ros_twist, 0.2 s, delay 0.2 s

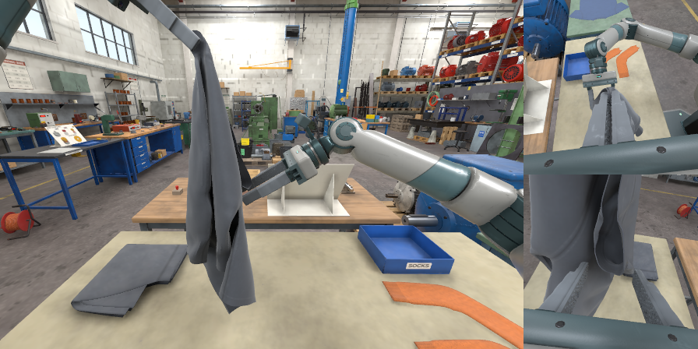R 619 32 399, 0 85 -53, 100 -1 0, 71. L 573 123 710, -1 -74 -67, -100 1 0, 4. Base. Head 0 19. Camera 150 0 607, 94 0 -33, 0 -100 0

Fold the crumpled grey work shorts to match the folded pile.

right_twist: {linear: {x: -0.003, y: 0.001, z: 0.005}, angular: {x: 0.00, y: 0.00, z: 0.00}}
right_gripper: {position: 0.045}
left_twist: {linear: {x: 0.000, y: 0.000, z: 0.000}, angular: {x: 0.00, y: 0.00, z: 0.00}}
left_gripper: {position: 0.007}
cmd_vel: {linear: {x: 0.000, y: 0.000}, angular: {z: 0.00}}
head: {pan: 0.00, tilt: 0.00}
